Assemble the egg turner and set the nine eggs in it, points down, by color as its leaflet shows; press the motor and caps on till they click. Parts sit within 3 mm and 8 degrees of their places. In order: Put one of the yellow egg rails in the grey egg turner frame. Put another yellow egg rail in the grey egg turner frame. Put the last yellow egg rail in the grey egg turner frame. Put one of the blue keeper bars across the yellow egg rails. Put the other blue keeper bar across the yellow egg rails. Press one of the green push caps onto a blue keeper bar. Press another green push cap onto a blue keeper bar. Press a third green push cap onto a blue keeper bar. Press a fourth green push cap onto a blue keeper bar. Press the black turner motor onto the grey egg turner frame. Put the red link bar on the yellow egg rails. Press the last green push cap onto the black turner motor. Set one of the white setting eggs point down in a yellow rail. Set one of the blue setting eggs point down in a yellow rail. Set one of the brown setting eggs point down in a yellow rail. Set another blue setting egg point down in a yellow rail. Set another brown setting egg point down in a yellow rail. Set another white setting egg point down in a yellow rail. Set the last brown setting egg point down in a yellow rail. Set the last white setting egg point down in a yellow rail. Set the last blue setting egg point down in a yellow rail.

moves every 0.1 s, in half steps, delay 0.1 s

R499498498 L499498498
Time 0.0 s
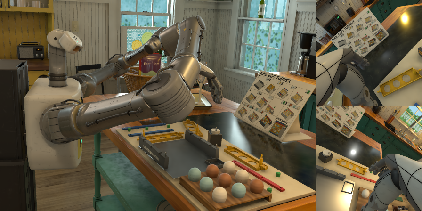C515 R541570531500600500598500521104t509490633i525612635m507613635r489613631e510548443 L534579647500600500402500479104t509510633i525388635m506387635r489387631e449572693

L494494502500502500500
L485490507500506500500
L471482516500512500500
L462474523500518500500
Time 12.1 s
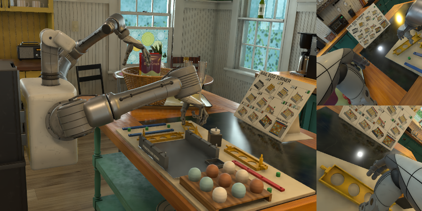C515 R548626629500600500599500515068t512508634i525593635m506593635r489543572e527557536 L475566684500600500401500488104t509510633i525388635m506387635r489387631e380566698

R499534498
R499516496
hold
hold
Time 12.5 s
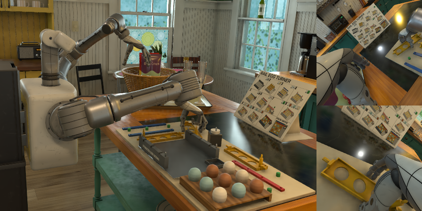C515 R548633629500600500599500515068t512508634i525593635m506593635r489543572e527562537 L475566684500600500401500488104t509510633i525388635m506387635r489387631e380566698

R500498497t500503500i500498500m500498500
Rt501506500i500495500m500495500
Ri500495500
Rt501505500i500495500m500495500
Rt501504500i500495500m500495500
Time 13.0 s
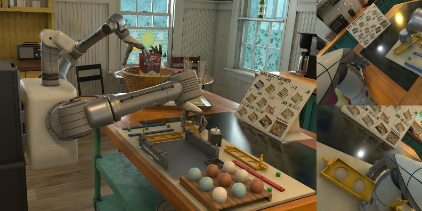C515 R548633629500600500599500515059t512513634i525589635m506589635r489543572e528562537 L475566684500600500401500488104t509510633i525388635m506387635r489387631e380566698

Rt501504500i500495500m500495500
Rt500499500i500495500m500495500
Rt500506500i500498500m500498499r500500499
Rt501518498i499494499m500494498r500500497
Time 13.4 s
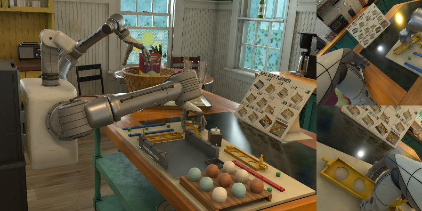C515 R548633629500600500599500515053t513514634i525584635m506584636r489543572e528562537 L475566684500600500401500488104t509510633i525388635m506387635r489387631e380566698

Rt502530494i499490498m500490497
Rt502529494i499487498m500487497r500500497
Rt502529493i499484497m500485496r500500497
Rt502529493r500500497
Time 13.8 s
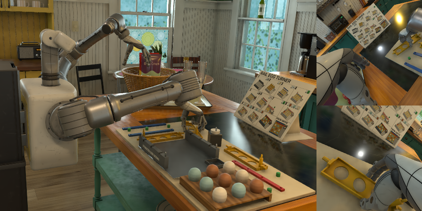C515 R548633629500600500599500515050t513518634i526584635m507584635r489543568e528562537 L475566684500600500401500488104t509510633i525388635m506387635r489387631e380566698

Rt502529493r500500497
Rt502529494i498485498r500501497
R499496498t502529494r500501497
R499482498t502529493r500501497
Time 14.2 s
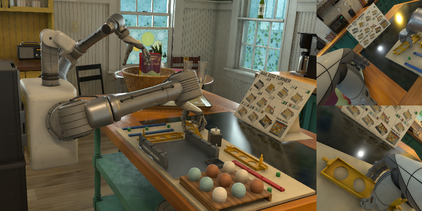C515 R548633629500600500599500515050t513518634i526584635m507584635r489544564e528562537 L475566684500600500401500488104t509510633i525388635m506387635r489387631e380566698

R497462497t502529493
R499436496t502529493r500501498
R498420494500496500500t502529493e491458492
R492424484500484500500t502529493r500502499e497456474
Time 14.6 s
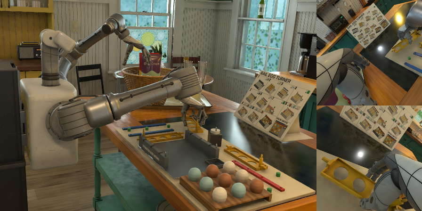C515 R548623629500600500599500516050t513518634i525584635m507584635r489545561e527558536 L475566684500600500401500488104t509510633i525388635m506387635r489387631e380566698

R484442471500474500500t502529493
R482466466500466500500t502529493
R482482463500462500500t502529493
R481490464500462503500t502529493
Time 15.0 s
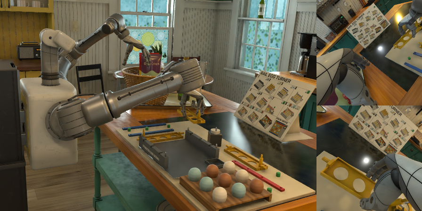C515 R545613624501600500593499536050t513518634i525584635m507584635r489547560e528550526 L475566684500600500401500488104t509510633i525388635m506387635r489387631e380566698

R481490464500464503500t502529493
R479492462500464500500t502529493
R479492462500462500500t502529493e507498442
R479490462501462502500t502529493
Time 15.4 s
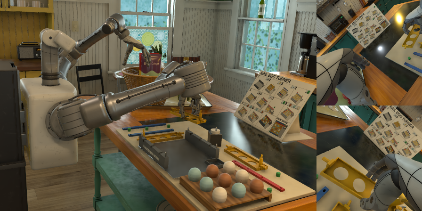C515 R540611616501600500580500560050t513518634i525584635m507584635r489547560e531550513 L475566684500600499401500488104t509510633i525388635m506387635r489387631e380566698

R482490463500462503500t502529493
R482490463500462503500t502529493
R481492464501462502500t502529493
R479490462500462500500t502529493
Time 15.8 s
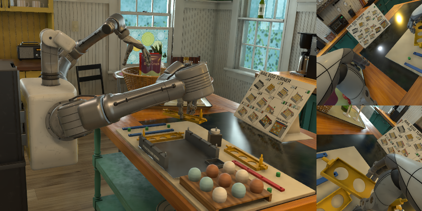C515 R536609609500600500559500580050t513518634i525584635m507584635r489547560e531550500 L475566684500600500401500488104t509510633i525388635m506387635r489387631e380566698

R479490462498462501500t502529493i499485497
R479492462500464503500t502529493
R482490463501464502500t502529493e493496457
R482490463500462500500t502529493
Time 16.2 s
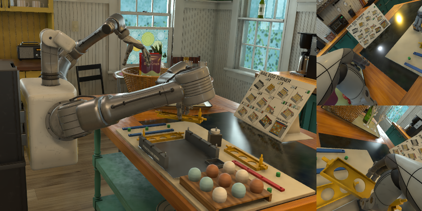C515 R532608601500600500535500594050t513518634i526584635m507584635r489547560e531550489 L475566684500600500401500488104t509510633i525388635m506387635r489387631e380566698

R481490464498462501500t502529494i499485498
R481492464500464503500t502529494
R481490464500462503500t502529493
R481490461498462501500t502529493
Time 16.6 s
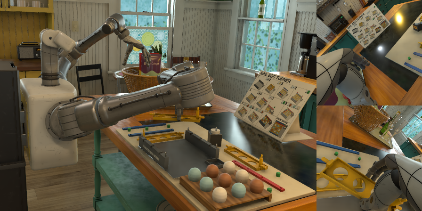C515 R528606594501600500507500600050t513518634i526584635m507584635r489547560e529550481 L475566684500600500401500488104t509510633i525388635m506387635r489387631e380566698

R479490462498462501500t502529493
R479492462498462501500t502529493
R481492464498464501500t502529493
R481500464500464503500t502529493
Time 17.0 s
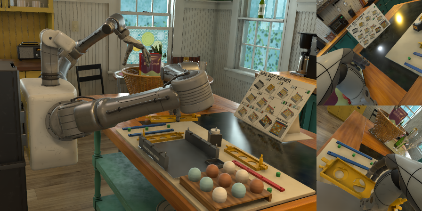C515 R524604586501600500478500598050t513518634i526584635m507584635r489547560e528552475 L475566684500600500401500488104t509510633i525388635m506387635r489387631e380566698

R482512466500464503500t502529493e504518492
R487534472498472501500t502529493
R492552484498484501500t502529493
R495552491498492501500t502529493
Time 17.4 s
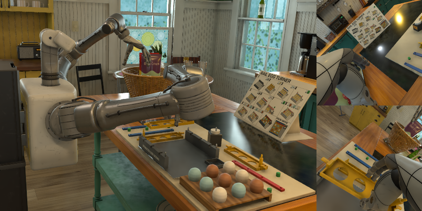C515 R521609580500600501457500590050t513518634i526584635m507584635r489547560e528555471 L475566684500600500401500488104t509510633i525388635m506387635r489387631e380566698

R496538495t502529493
R497520497t502529493
Rt502529493
Rt503529493
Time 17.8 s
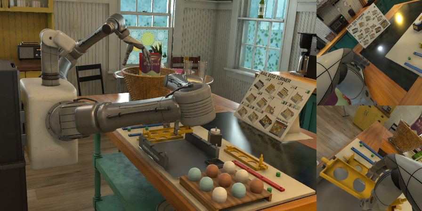C515 R520616580500600500455500589050t513518634i526584635m507584635r489547560e529560471 L475566684500600500401500488104t509510633i525388635m506387635r489387631e380566698

Rt503529493
R499500498t503529493
R502508499500502500500t503529493
R505518496498504501500t503529493
R503520497t503529493m499485497
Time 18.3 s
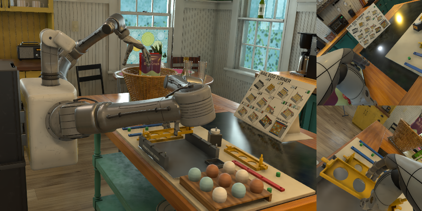C515 R521618580500600500456500590050t513518634i526584635m507584635r489547560e529560471 L475566684500600500401500488104t509510633i525388635m506387635r489387631e380566698

R500516497t503529493
R499514498t503529493
R499514498t503529493e502502506
R499512498t503529493
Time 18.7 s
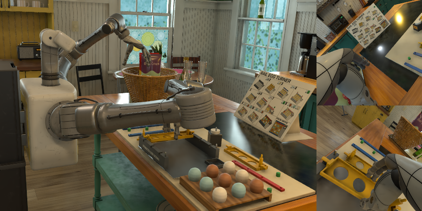C515 R521622580499600499457500590050t513518634i526584635m507584636r489547560e530562471 L475566684500600500401500488104t509510633i525388635m506387635r489387631e380566698

R497510497t503529493
R497506497t503529493
Rt503529493
Rt503529493
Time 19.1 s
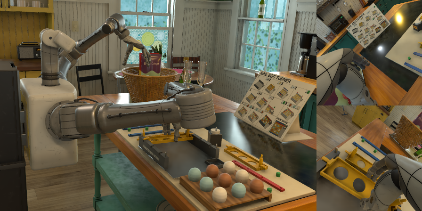C515 R521624580499600499457500590050t513518634i526584635m507584636r489547560e530562472 L475566684500600500401500488104t509510633i525388635m506387635r489387631e380566698

R499498498t503529493
Rt503529493
Rt503529493
Rt503529493i498485497
R499500498t503529493
Rt503529493
Rt503529493
R499498498t503529493
Rt503530493
R499498498t503530493
R499502498t503530493
Rt502515498i499493499m500493498
Rt500500499i500500501m500499500
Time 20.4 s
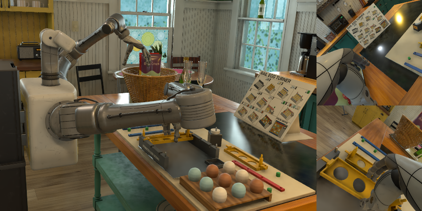C515 R521624580499600499456500590050t513517634i526584635m507584636r489547560e530563472 L475566684500600500401500488104t509510633i525388635m506387635r489387631e380566698

R499500498t500499500i500501500m500501500
hold
Rt500501500i500501499m500501500
Rt500501500i500501500m500501500
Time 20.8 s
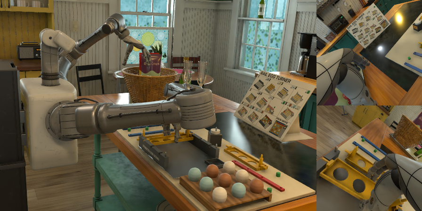C515 R521625580499600499457500590054t513515634i526585635m507585636r489547560e530563472 L475566684500600500401500488104t509510633i525388635m506387635r489387631e380566698

Rt499496500i500505500m500505500
Rt499495500i500505500m500505500r500498505
Rt499496500i500503500m500503500
Rt500499500r500499506
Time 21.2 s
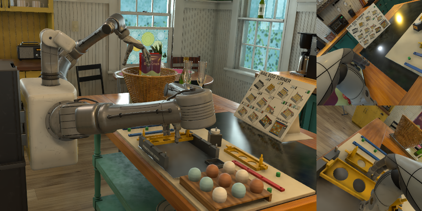C515 R521625580499600499457500590063t512511634i526590635m507590636r489545563e530563472 L475566684500600500401500488104t509510633i525388635m506387635r489387631e380566698

Rt500501500r500499506
hold
Rr500499504
hold
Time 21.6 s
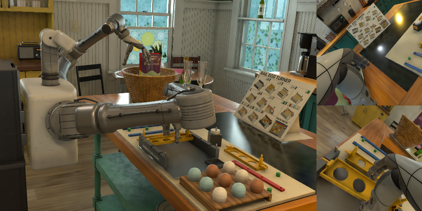C515 R521625580499600499457500590062t512511634i526590635m507590636r489544570e530563472 L475566684500600500401500488104t509510633i525388635m506387635r489387631e380566698

hold
R499482498
R499460498
R500436497
R503418495500502500500t500499500i500502500m500501500
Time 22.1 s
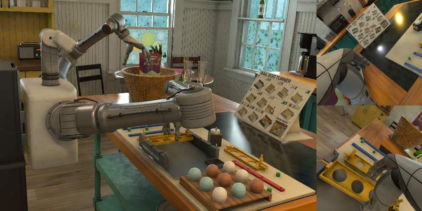C515 R521621580499600499457500590062t512512634i526590635m507590636r489544571e530561472 L476566684500600500401500488104t509510633i525388635m506387635r489387631e380566698

R518414490500512500500t500497500i500503500m500503500e485462491
R535424486500522500500e482462484
R552456481500532500500
R563490476500540500500
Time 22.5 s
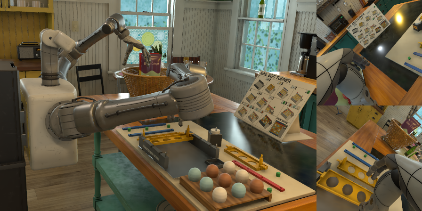C515 R525604578499600500464500593067t512510634i526593635m507593636r489544571e527554469 L475566684500600500401500488104t509510633i525388635m506387635r489387631e380566698

R568510475500542500500
R569514474499542498500
R568516475499542498500
R568516475500542497500
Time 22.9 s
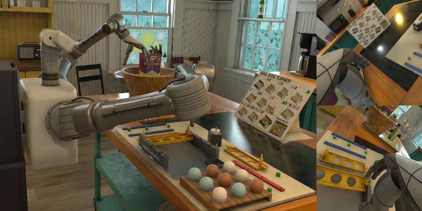C515 R540604573499600499494501600068t512509634i526593635m507593636r489544571e524553463 L476566684500600500401500488104t509510633i525388635m506387635r489387631e380566698

R566516474500542497500
R566516474500542497500
R568516475502542499500e498502494
R568518475500544497500
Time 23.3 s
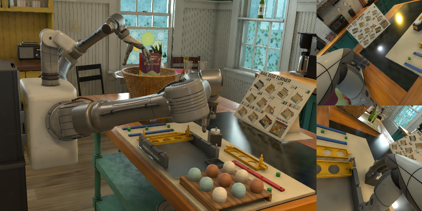C515 R555608568499600499526501597068t512509634i526593635m507593636r489544571e523554460 L475566684500600500401500488104t509510633i525388635m506387635r489387631e380566698

R566516477500544497500
R566516477500542497500
R568516475500542497500
R568518475499542498500
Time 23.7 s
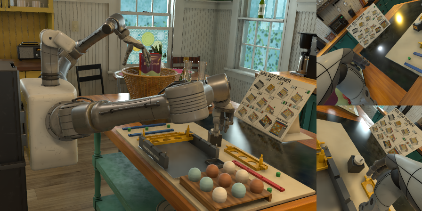C515 R570611563499600500555501583068t512509634i526593635m507593636r489544571e523555459 L475566684500600500401500488104t509510633i525388635m506387635r489387631e380566698

R566518477499542498500
R566516477500542497500
R562516478500538497500
R552514481500534497500e512504524
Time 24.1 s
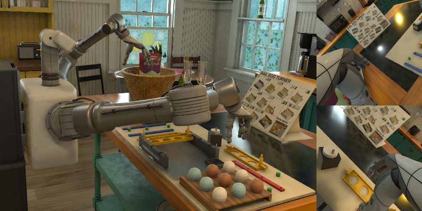C515 R584615558499600500578501562068t512509634i526593635m507593636r489544571e525558462 L476566684500600500401500488104t509510633i525388635m506387635r489387631e380566698

R538510487499526498500e509502521
R525504490499516498500
R512504495500508497500
hold
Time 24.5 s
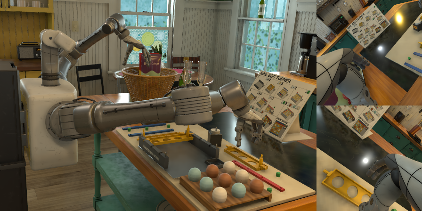C515 R594617555499600500589501546068t512509634i526593635m507593636r489544571e527559465 L476566684500600500401500488104t509510633i525388635m506387635r489387631e380566698

hold
hold
R499514498
R499532498
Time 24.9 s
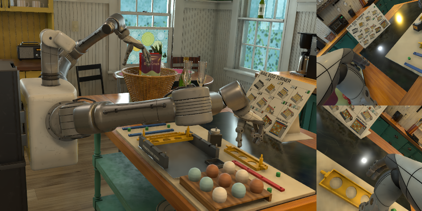C515 R594618555500600500590500545068t512509634i526593635m507593636r489544571e527559465 L475566684500600500401500488104t509510633i525388635m506387635r489387631e380566698

R500550497498500501500
R500560497
R499552498
R499536498
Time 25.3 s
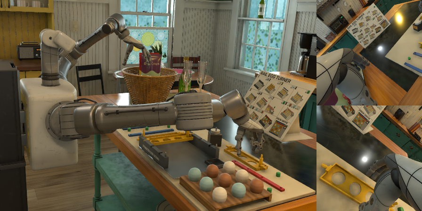C515 R594628554499600499590501544068t512509634i526593635m507593636r489544571e528564465 L476566684500600500401500488104t509510633i525388635m506387635r489387631e380566698

R497516500
R497504500
hold
Rt500502500i500498500m500498500
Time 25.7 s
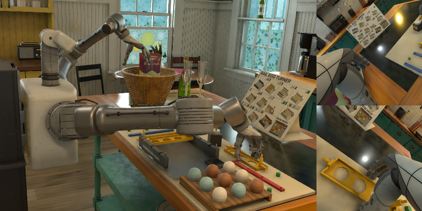C515 R594633555500600500590501544068t512509634i526593635m507593636r489544571e529567465 L475566684500600500401500488104t509510633i525388635m506387635r489387631e380566698

Rt501506500i500495500m500495500
Ri500495500
Rt501505500i500495500m500495500
Rt501504500i500495500m500495500
Rt501504500i500495500m500495500
